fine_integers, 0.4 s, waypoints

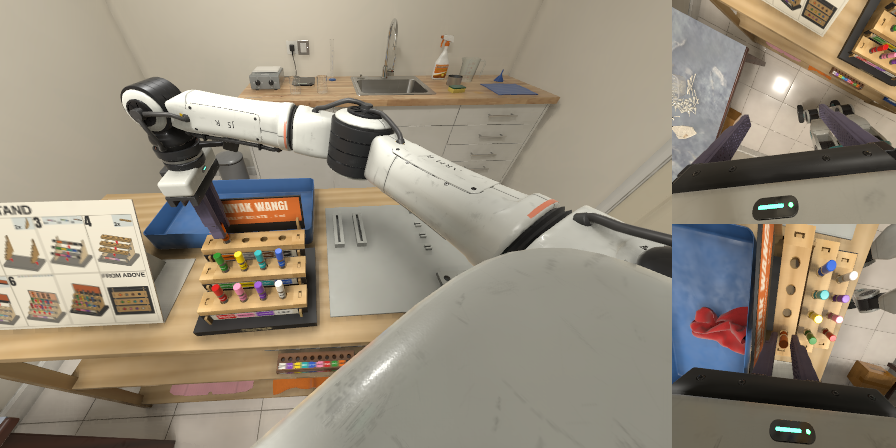R 576 -53 190, 0 0 -100, -85 53 0, 24. L 380 330 324, 0 0 -100, 0 -100 0, 128. Base. Head -37 45. Camera 135 -49 557, 56 -43 -71, -60 -80 0
57601,-5255,18995,-15137,27468,43,2435,37978,33004,32410,31408,17,3,12800,0,0,0,-6467,7858

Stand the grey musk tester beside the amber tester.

57630,-5259,20328,-15172,27554,-13,2464,37998,32971,32387,31407,18,-1,12800,-15,-5,-4,-6462,7859
